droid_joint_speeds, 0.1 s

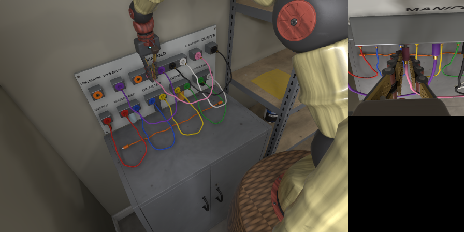R joints -13 35 20 68 0 52 4, 744 165 298, 8 2 -100, 15 -99 0, 12. Torso joints 464. Base. Camera -45 309 781, 71 -19 -68, -36 -93 -11

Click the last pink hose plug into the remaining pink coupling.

[0.01, 0.08, -0.03, -0.11, 0.01, -0.05, -0.03, 1.00, 0.000, 0.000, 0.000, 0.00]
